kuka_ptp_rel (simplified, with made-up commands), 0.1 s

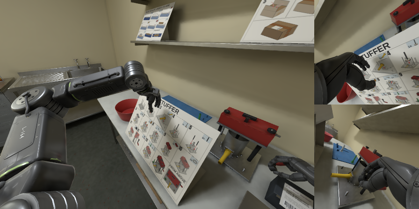R joints 104 71 -124 106 -14 7 112, 554 -236 174, 30 43 -85, 75 44 49, 13, tips 14 25 104, 21 50 105, 4 50 105, -9 36 47, -18 35 42. L joints 115 68 -93 118 79 -80 51, 492 268 323, -1 0 -100, -100 0 1, 36, tips 13 -15 104, 20 -64 106, 5 -64 105, -8 -34 55, -18 -33 50. Torso joints 708. Base. Head 30 31. Camera 131 44 601, 74 43 -52, 50 -87 0

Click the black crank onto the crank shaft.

R: PTP_REL {A1 4.29, A2 -2.20, A3 -5.00, A4 -0.99, A5 2.30, A6 -1.48, A7 3.23}
R: GRIP(0.0)
R: SET_thumb({thumb_x 0.1, thumb_y 1.3, thumb_z -0.9})
R: SET_middle({middle_x 0.0, middle_y -1.1, middle_z -0.8})
L: GRIP(36.5)
